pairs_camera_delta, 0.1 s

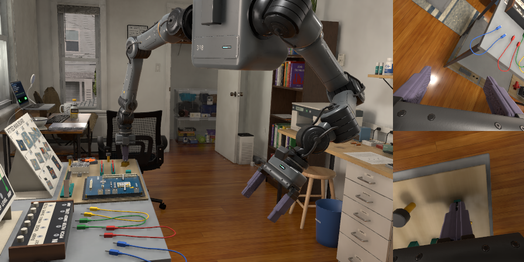R -359 136 1862, -3 98 18, 97 -1 25, 2. L 160 184 931, -62 79 4, -50 -44 74, 94. Camera 517, 3 -98 -18

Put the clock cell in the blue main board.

R: position x=+0 y=-5 z=-1 grip=-2
